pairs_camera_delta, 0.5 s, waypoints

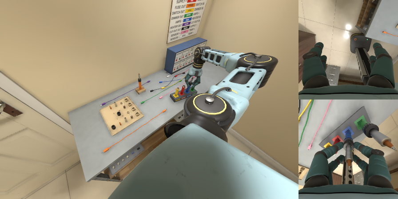R 306 -114 734, -2 72 69, 98 15 -13, 21, tips 19 -17 131, 19 20 131, -19 16 131, -19 -17 131. L -433 249 171, 0 65 76, 62 -60 51, 112, tips 19 66 131, 19 -66 131, -19 -66 131, -19 66 131. Base. Head -52 50. Camera 620, 0 -65 -76

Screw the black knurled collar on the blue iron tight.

R: position x=-11 y=-7 z=+5 rotation rx=+0.2 ry=+28.4 rz=+33.4 grip=-19 thumb thumb_x=+0 thumb_y=+25 thumb_z=-13 index index_x=+0 index_y=-37 index_z=-21 middle middle_x=+0 middle_y=-32 middle_z=-18 ring ring_x=+0 ring_y=+32 ring_z=-17 | L: position x=+0 y=+0 z=+0 | base forward=+0 left=+0 turn_left=+0.0 | head pan=+0.1 tilt=+0.0
